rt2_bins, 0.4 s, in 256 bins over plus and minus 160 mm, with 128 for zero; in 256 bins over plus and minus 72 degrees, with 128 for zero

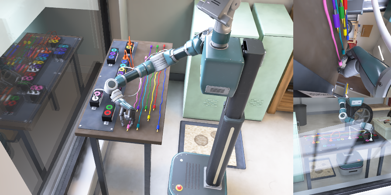R 454 132 16, -3 76 -65, -100 -2 2, 11, tips 15 30 125, 14 68 126, 7 43 75, -10 40 66, -21 39 60. Base. Camera 196 1061 1120, 12 -72 -69, -99 -16 0

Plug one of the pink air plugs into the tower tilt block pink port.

0 129 128 125 128 128 128 234 128 128 128 128 127 128 128 128 128 128 128 128 128 128 128 128 128 128
